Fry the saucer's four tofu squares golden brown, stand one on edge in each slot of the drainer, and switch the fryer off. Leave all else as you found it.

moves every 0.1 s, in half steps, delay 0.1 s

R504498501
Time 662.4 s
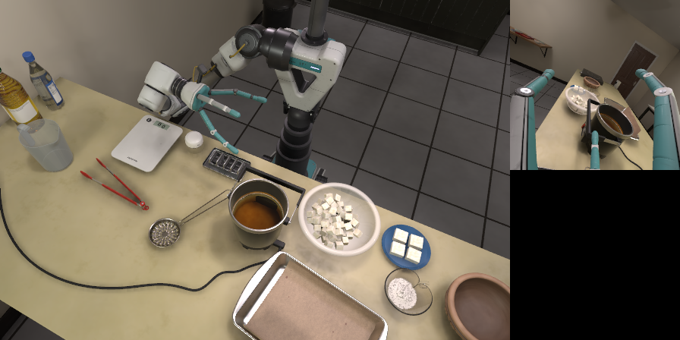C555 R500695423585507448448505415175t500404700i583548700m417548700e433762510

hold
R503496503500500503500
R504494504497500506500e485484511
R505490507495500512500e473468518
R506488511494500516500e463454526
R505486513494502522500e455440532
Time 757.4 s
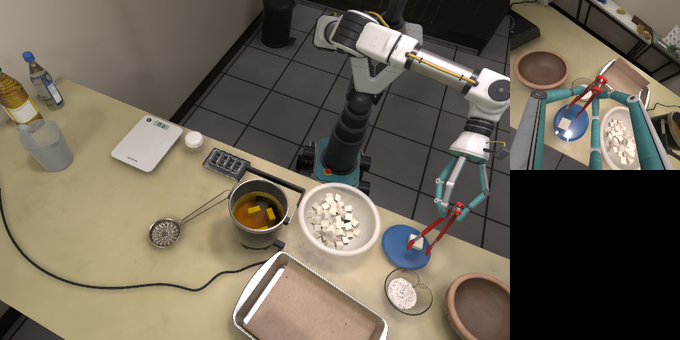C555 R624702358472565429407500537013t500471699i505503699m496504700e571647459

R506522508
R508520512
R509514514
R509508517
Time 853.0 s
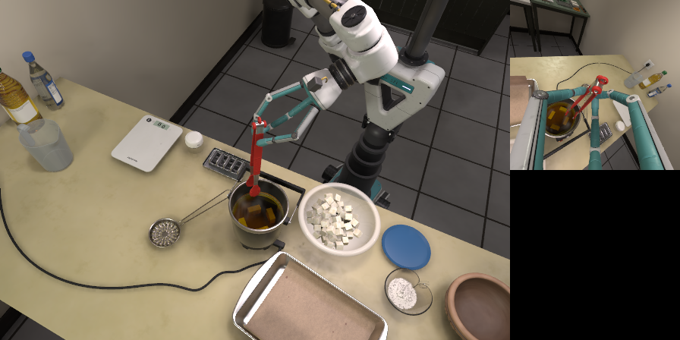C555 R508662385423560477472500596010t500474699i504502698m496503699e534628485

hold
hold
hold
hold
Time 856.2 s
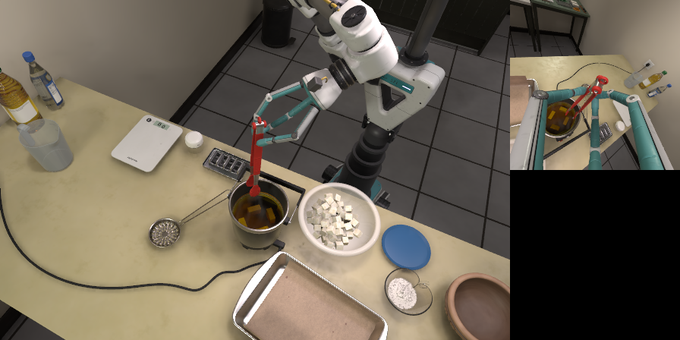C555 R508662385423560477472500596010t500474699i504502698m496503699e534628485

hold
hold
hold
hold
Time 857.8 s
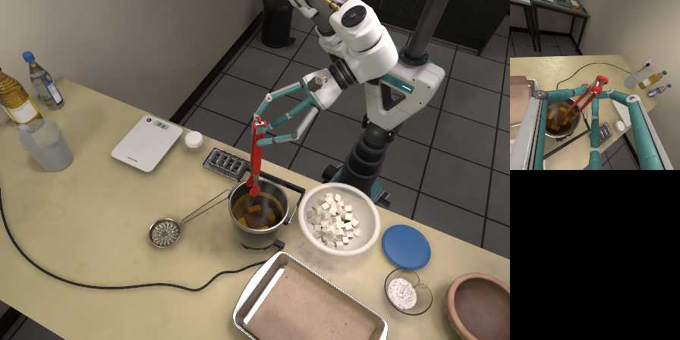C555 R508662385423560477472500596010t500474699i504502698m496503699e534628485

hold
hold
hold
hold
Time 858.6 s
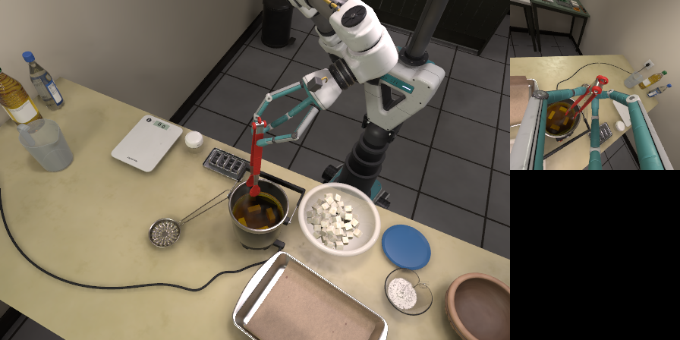C555 R508662385423560477472500596010t500474699i504502698m496503699e534628485

hold
hold
hold
hold
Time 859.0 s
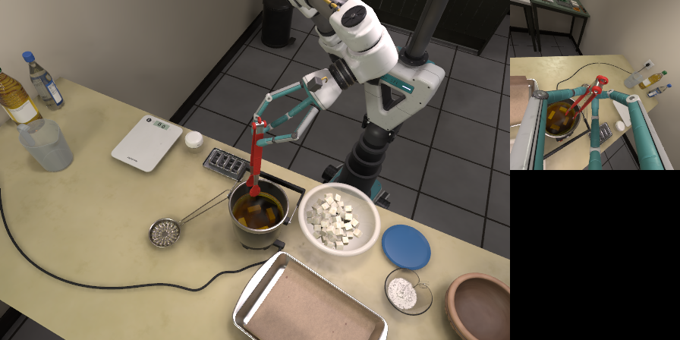C555 R508662385423560477472500596010t500474699i504502698m496503699e534628485

hold
hold
hold
hold
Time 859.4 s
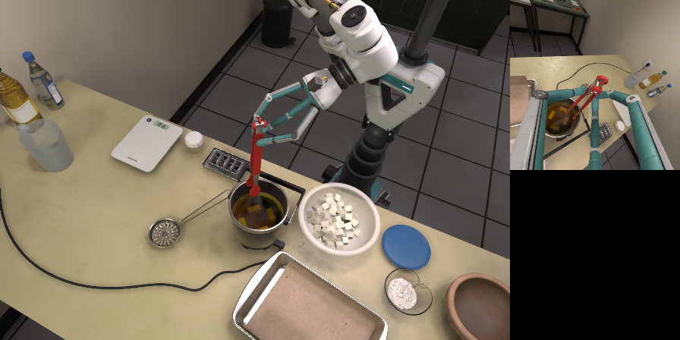C555 R508662385423560477472500596010t500474699i504502698m496503699e534628485

hold
hold
hold
hold
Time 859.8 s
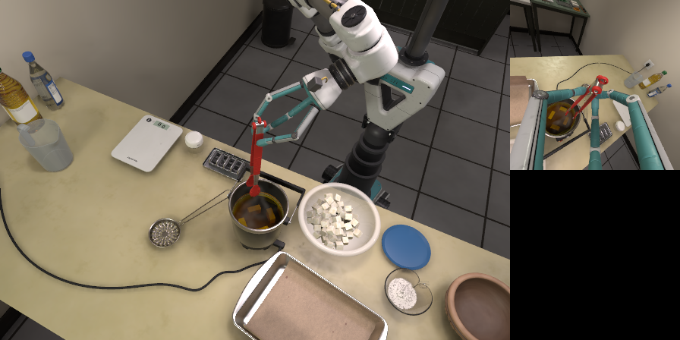C555 R508662385423560477472500596010t500474699i504502698m496503699e534628485

hold
hold
hold
hold
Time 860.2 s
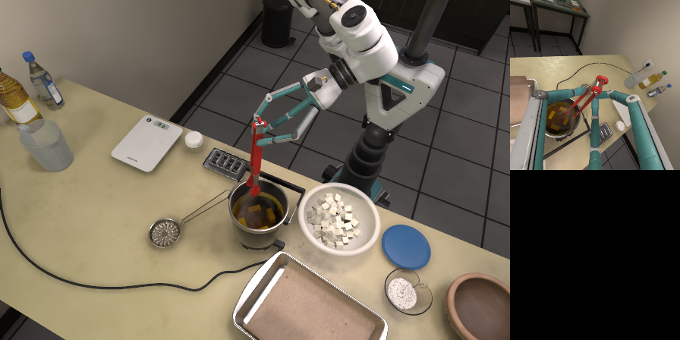C555 R508662385423560477472500596010t500474699i504502698m496503699e534628485

hold
hold
hold
hold
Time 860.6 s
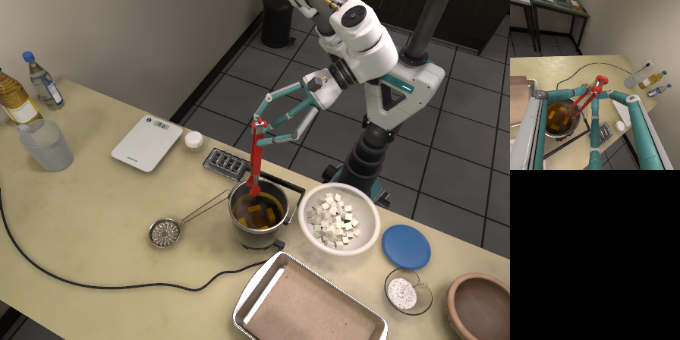C555 R508662385423560477472500596010t500474699i504502698m496503699e534628485

hold
hold
hold
hold
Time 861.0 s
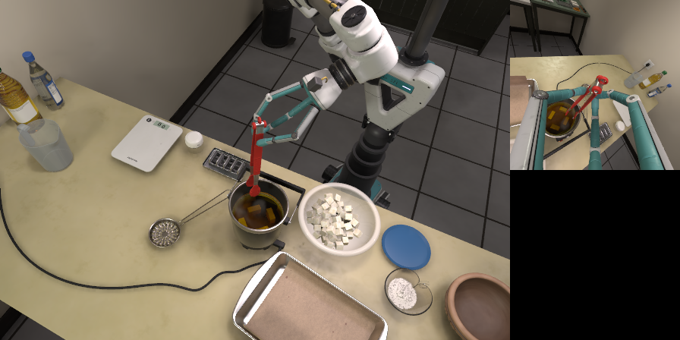C555 R508662385423560477472500596010t500474699i504502698m496503699e534628485

hold
hold
hold
hold
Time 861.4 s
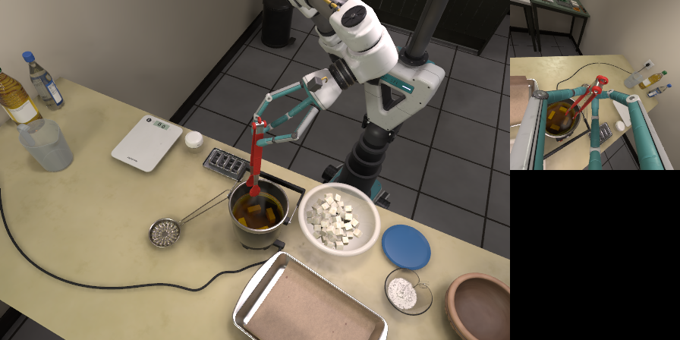C555 R508662385423560477472500596010t500474699i504502698m496503699e534628485

hold
hold
hold
hold
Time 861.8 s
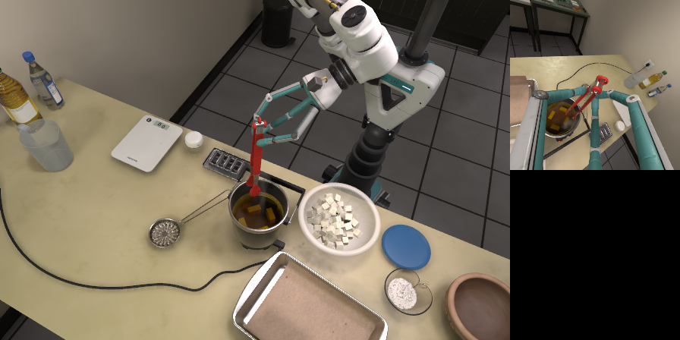C555 R508662385423560477472500596010t500474699i504502698m496503699e534628485

hold
hold
hold
hold
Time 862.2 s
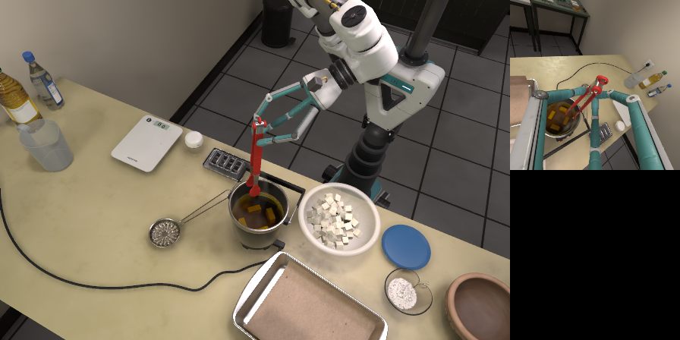C555 R508662385423560477472500596010t500474699i504502698m496503699e534628485

hold
hold
hold
hold
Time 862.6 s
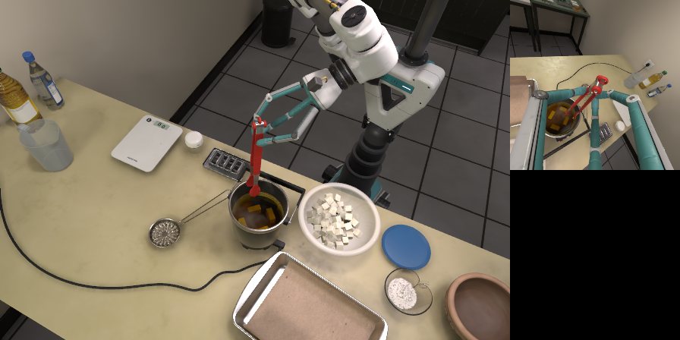C555 R508662385423560477472500596010t500474699i504502698m496503699e534628485

hold
hold
hold
hold
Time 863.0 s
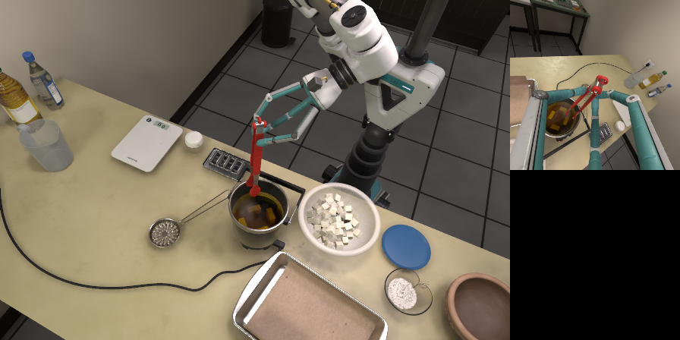C555 R508662385423560477472500596010t500474699i504502698m496503699e534628485

hold
hold
hold
hold
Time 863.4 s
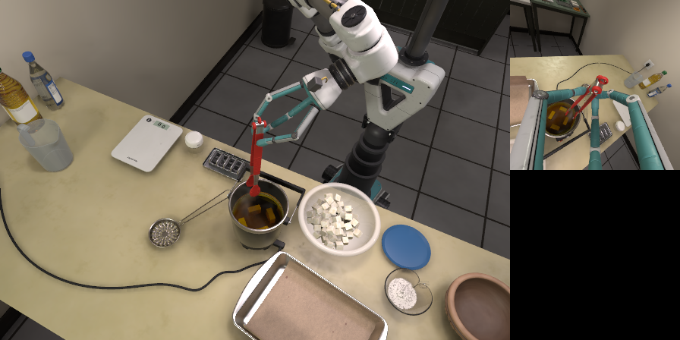C555 R508662385423560477472500596010t500474699i504502698m496503699e534628485

hold
hold
hold
hold
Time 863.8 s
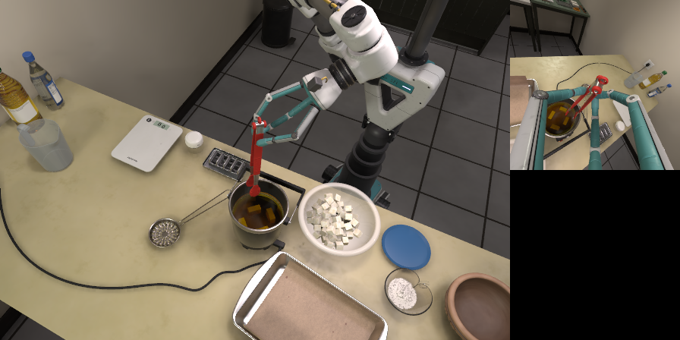C555 R508662385423560477472500596010t500474699i504502698m496503699e534628485

hold
hold
hold
hold
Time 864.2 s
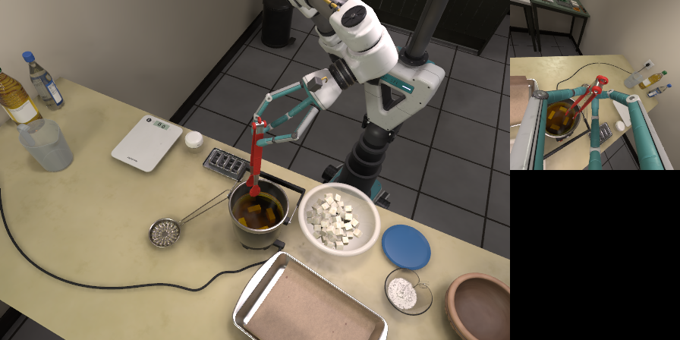C555 R508662385423560477472500596010t500474699i504502698m496503699e534628485

hold
hold
hold
hold
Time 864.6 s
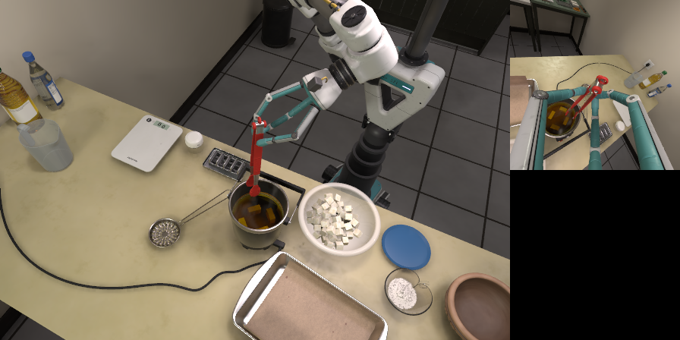C555 R508662385423560477472500596010t500474699i504502698m496503699e534628485

hold
hold
hold
hold
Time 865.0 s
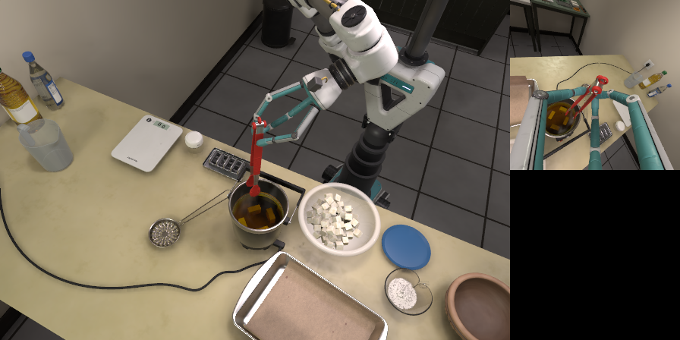C555 R508662385423560477472500596010t500474699i504502698m496503699e534628485

hold
hold
hold
hold
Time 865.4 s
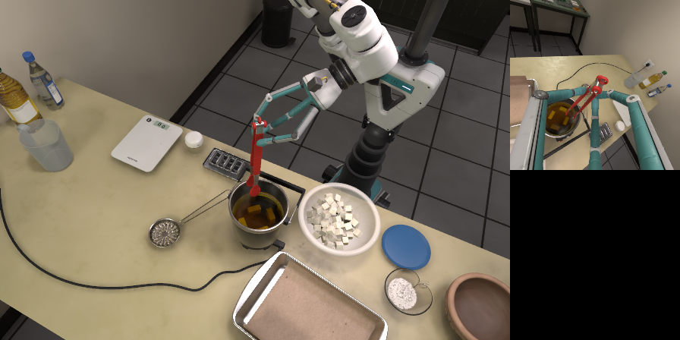C555 R508662385423560477472500596010t500474699i504502698m496503699e534628485

hold
hold
hold
hold
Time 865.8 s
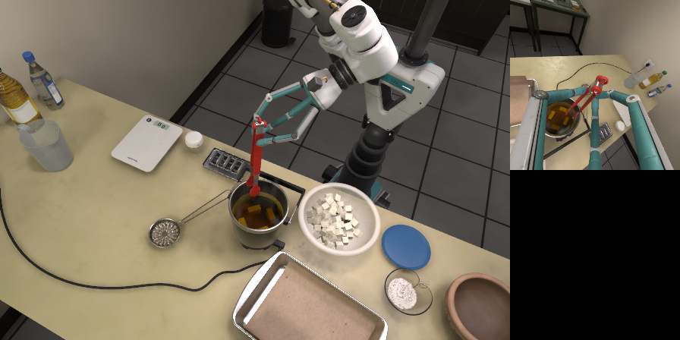C555 R508662385423560477472500596010t500474699i504502698m496503699e534628485

hold
hold
hold
hold
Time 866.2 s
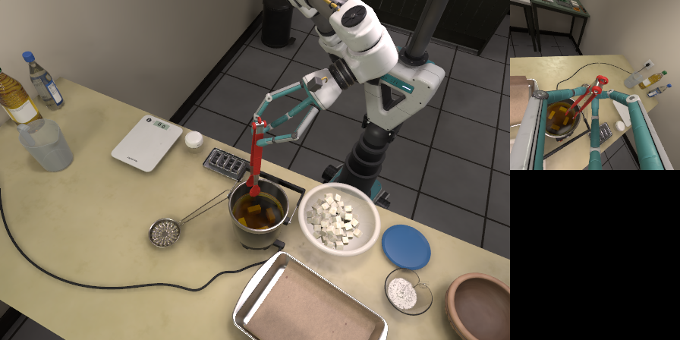C555 R508662385423560477472500596010t500474699i504502698m496503699e534628485

hold
hold
hold
hold
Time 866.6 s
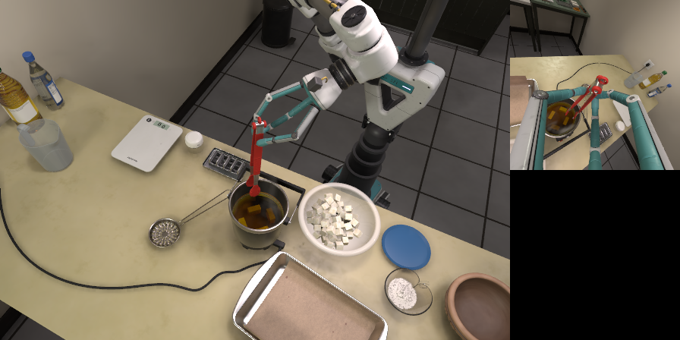C555 R508662385423560477472500596010t500474699i504502698m496503699e534628485

hold
hold
hold
hold
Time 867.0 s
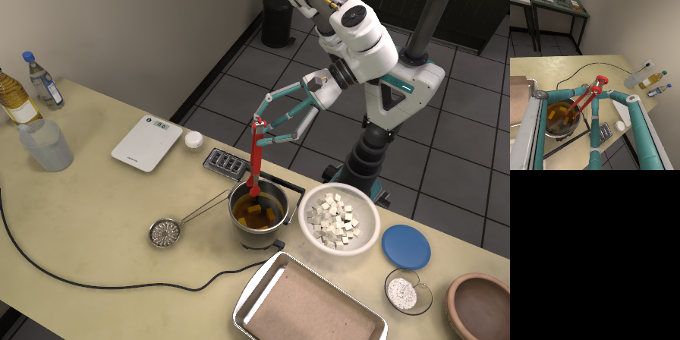C555 R508662385423560477472500596010t500474699i504502698m496503699e534628485

hold
hold
hold
hold
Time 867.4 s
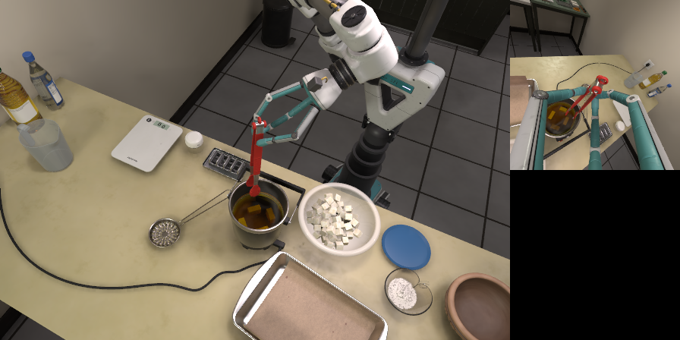C555 R508662385423560477472500596010t500474699i504502698m496503699e534628485

hold
hold
hold
hold
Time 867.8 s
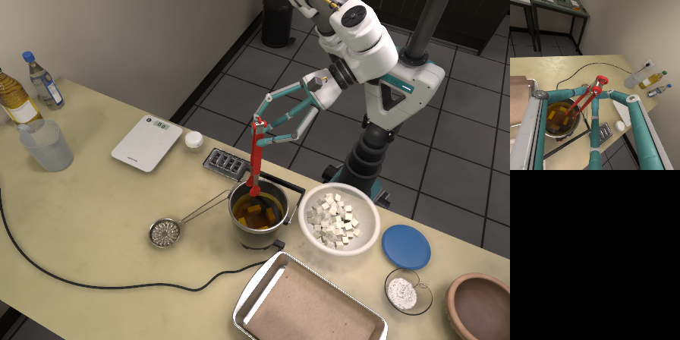C555 R508662385423560477472500596010t500474699i504502698m496503699e534628485

hold
hold
hold
hold
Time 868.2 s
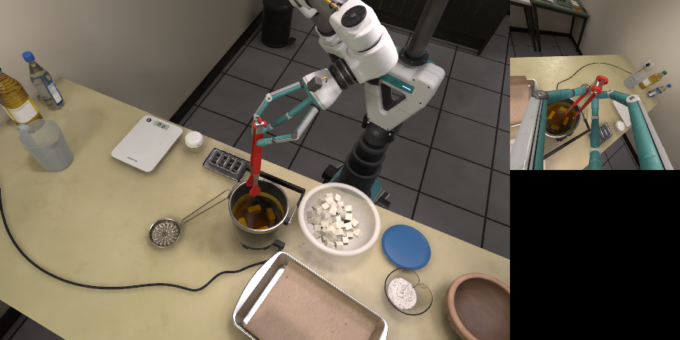C555 R508662385423560477472500596010t500474699i504502698m496503699e534628485

hold
hold
hold
hold
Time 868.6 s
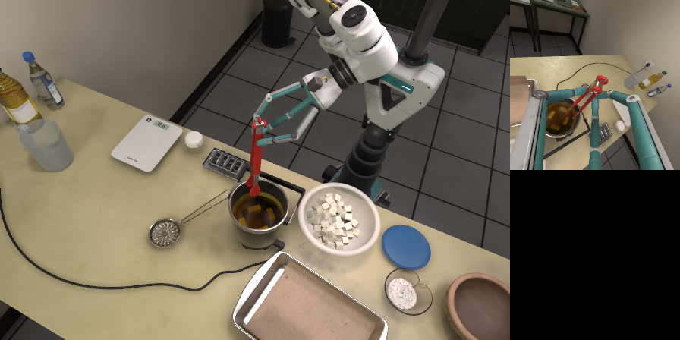C555 R508662385423560477472500596010t500474699i504502698m496503699e534628485

hold
hold
hold
hold
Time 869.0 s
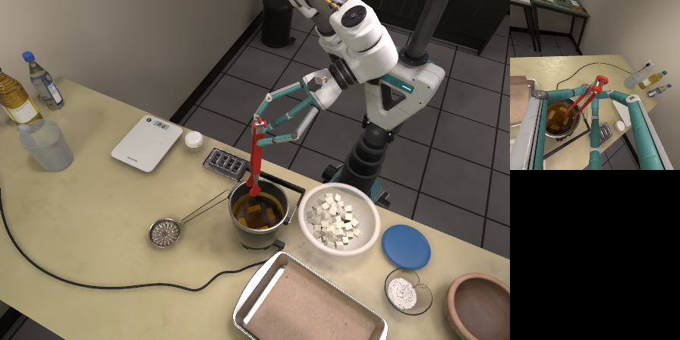C555 R508662385423560477472500596010t500474699i504502698m496503699e534628485

hold
hold
hold
hold
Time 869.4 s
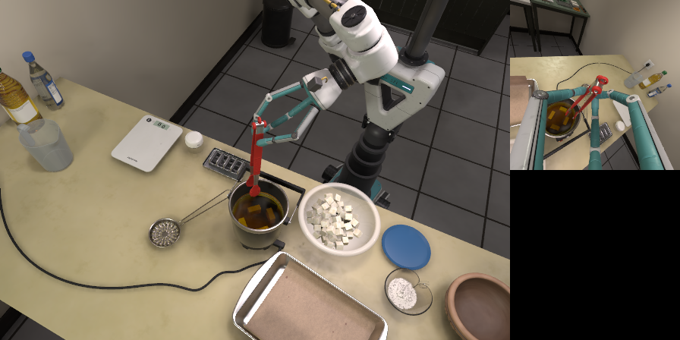C555 R508662385423560477472500596010t500474699i504502698m496503699e534628485

hold
hold
hold
hold
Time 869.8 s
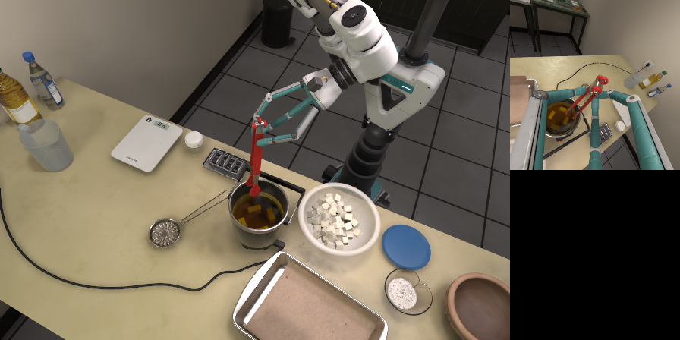C555 R508662385423560477472500596010t500474699i504502698m496503699e534628485

hold
hold
hold
hold
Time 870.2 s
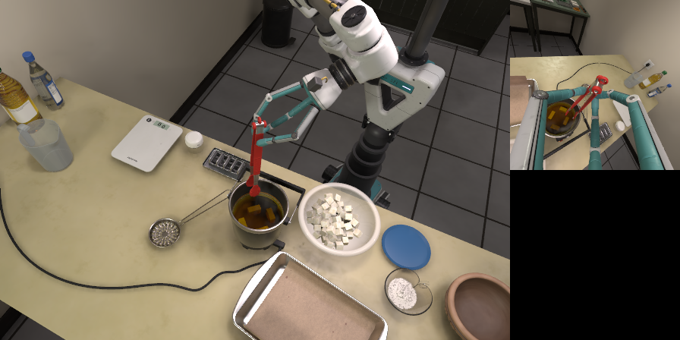C555 R508662385423560477472500596010t500474699i504502698m496503699e534628485

hold
hold
hold
hold
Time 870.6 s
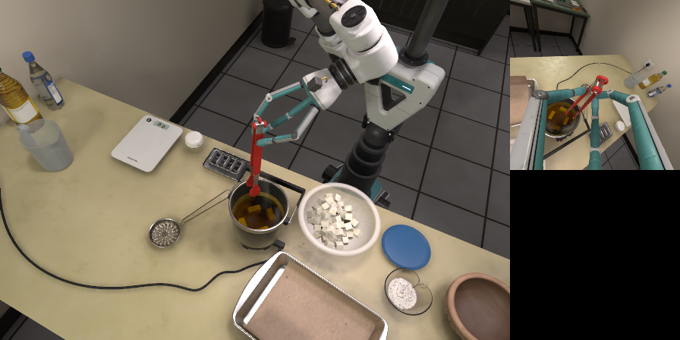C555 R508662385423560477472500596010t500474699i504502698m496503699e534628485

hold
hold
hold
hold
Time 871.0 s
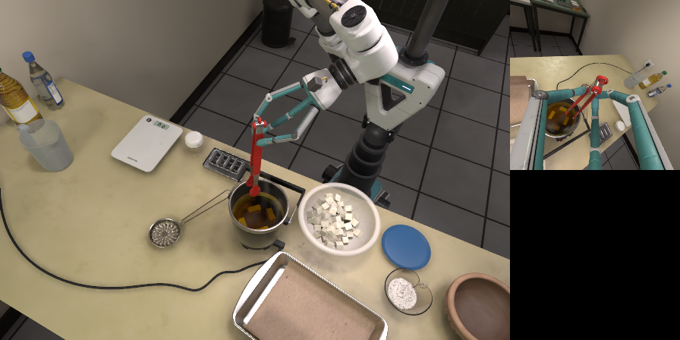C555 R508662385423560477472500596010t500474699i504502698m496503699e534628485

hold
hold
hold
hold
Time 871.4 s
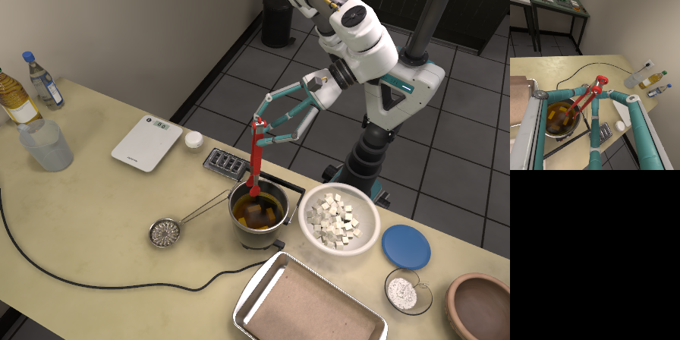C555 R508662385423560477472500596010t500474699i504502698m496503699e534628485

hold
hold
hold
hold
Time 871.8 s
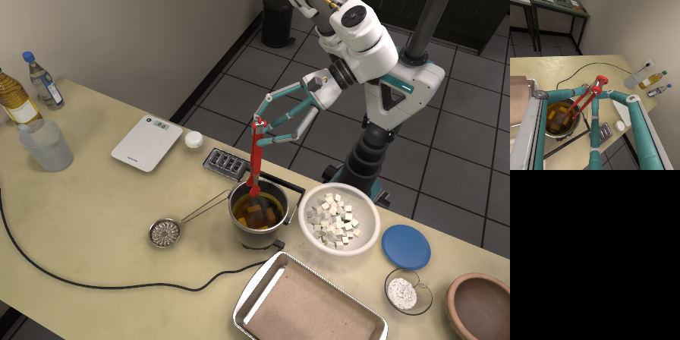C555 R508662385423560477472500596010t500474699i504502698m496503699e534628485

hold
hold
hold
hold
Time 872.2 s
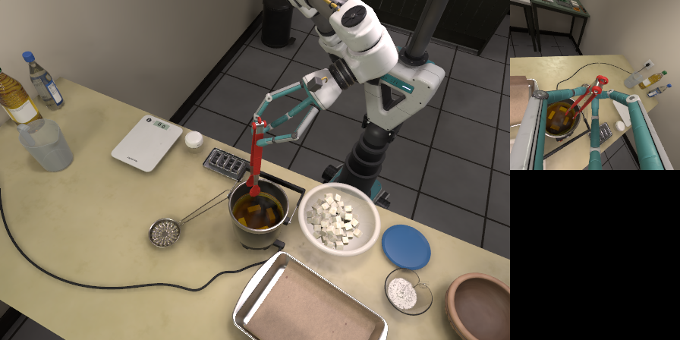C555 R508662385423560477472500596010t500474699i504502698m496503699e534628485

hold
hold
hold
hold
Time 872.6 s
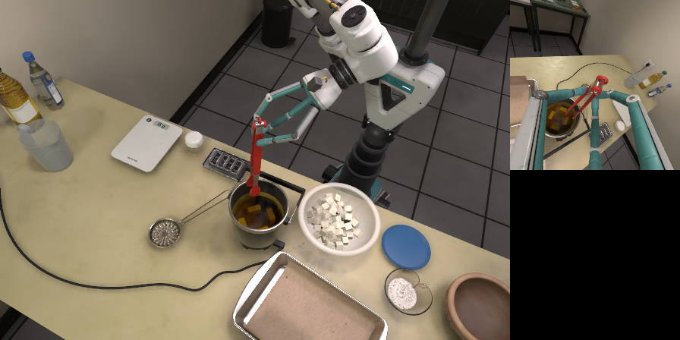C555 R508662385423560477472500596010t500474699i504502698m496503699e534628485

hold
hold
hold
hold
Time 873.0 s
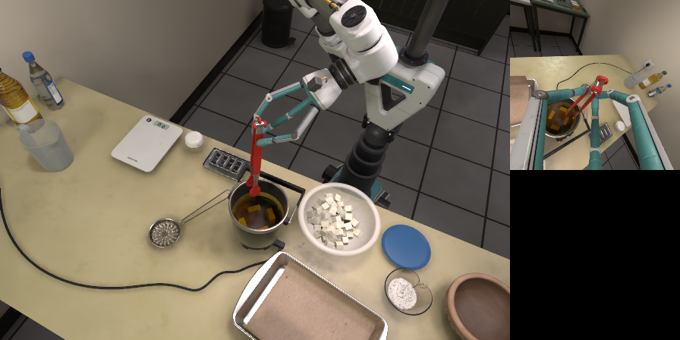C555 R508662385423560477472500596010t500474699i504502698m496503699e534628485

hold
hold
hold
hold
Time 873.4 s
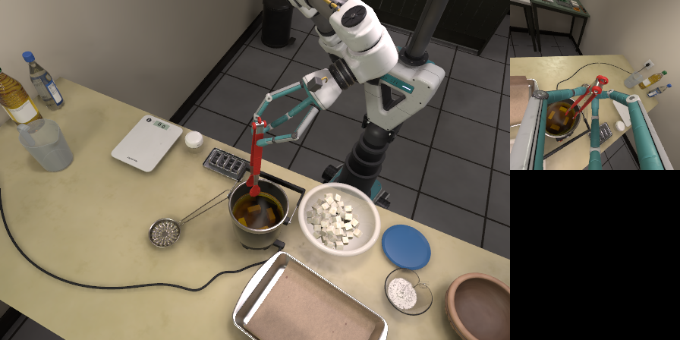C555 R508662385423560477472500596010t500474699i504502698m496503699e534628485

hold
hold
hold
hold
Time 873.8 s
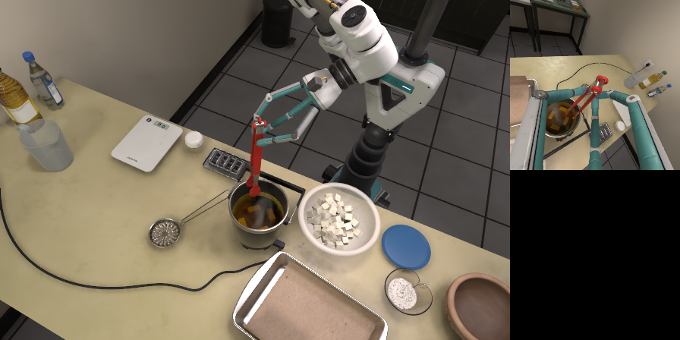C555 R508662385423560477472500596010t500474699i504502698m496503699e534628485

hold
hold
hold
hold
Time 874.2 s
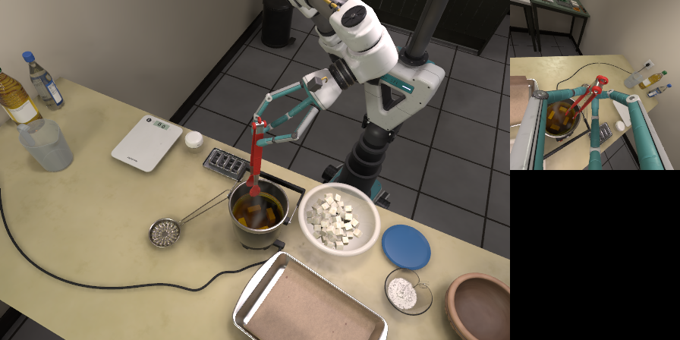C555 R508662385423560477472500596010t500474699i504502698m496503699e534628485

hold
hold
hold
hold
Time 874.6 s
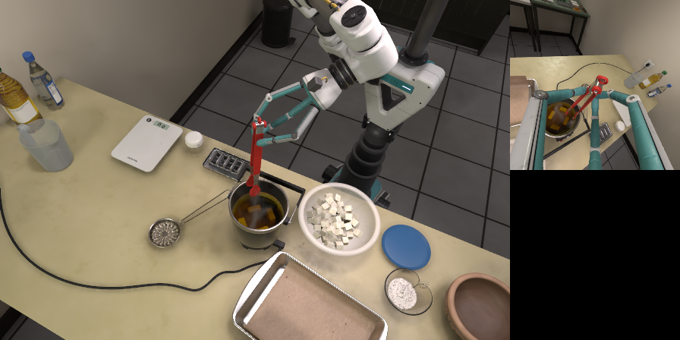C555 R508662385423560477472500596010t500474699i504502698m496503699e534628485

hold
hold
hold
hold
